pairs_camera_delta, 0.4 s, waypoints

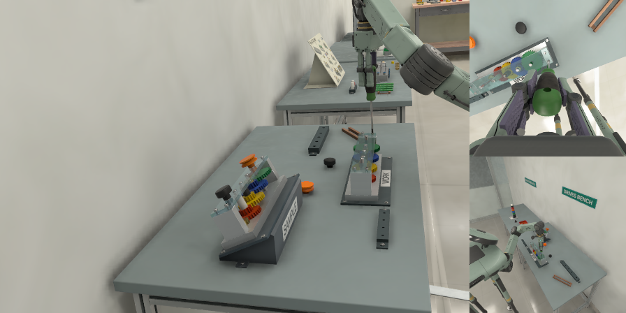R 412 -236 1482, 11 94 32, 66 -31 68, 33. Base. Camera 568, -11 -94 -32

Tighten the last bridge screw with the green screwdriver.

position x=-3 y=-9 z=-1 rotation rx=-1.2 ry=-7.4 rz=-2.3 grip=-32
